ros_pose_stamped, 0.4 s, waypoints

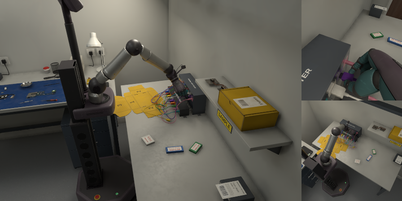R 675 -3 980, 46 3 -89, 4 -100 -1, 6, tips 17 33 124, 15 62 125, 7 46 62, -10 43 55, -22 42 50. Base. Camera 205 -1341 1819, 13 84 -53, 98 -17 -4
pose: {position: {x: 0.6752, y: -0.0026, z: 0.9803}, orientation: {x: -0.972, y: -0.017, z: -0.235, w: 0.011}}
gripper: {position: 0.0060}
thumb: {thumb_x: 0.0167, thumb_y: 0.0331, thumb_z: 0.1240}
index: {index_x: 0.0153, index_y: 0.0624, index_z: 0.1246}
middle: {middle_x: 0.0069, middle_y: 0.0456, middle_z: 0.0617}
ring: {ring_x: -0.0103, ring_y: 0.0435, ring_z: 0.0553}
little: {little_x: -0.0220, little_y: 0.0417, little_z: 0.0504}
base: {forward: 0.0000, left: 0.0000, turn_left: 0.000}

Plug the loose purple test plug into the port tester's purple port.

pose: {position: {x: 0.6796, y: -0.0014, z: 0.9748}, orientation: {x: -0.953, y: -0.008, z: -0.303, w: 0.007}}
gripper: {position: 0.0000}
thumb: {thumb_x: 0.0201, thumb_y: 0.0543, thumb_z: 0.1159}
index: {index_x: 0.0192, index_y: 0.0422, index_z: 0.1171}
middle: {middle_x: 0.0069, middle_y: 0.0456, middle_z: 0.0627}
ring: {ring_x: -0.0105, ring_y: 0.0437, ring_z: 0.0545}
little: {little_x: -0.0217, little_y: 0.0419, little_z: 0.0512}
base: {forward: 0.0001, left: -0.0001, turn_left: 0.000}
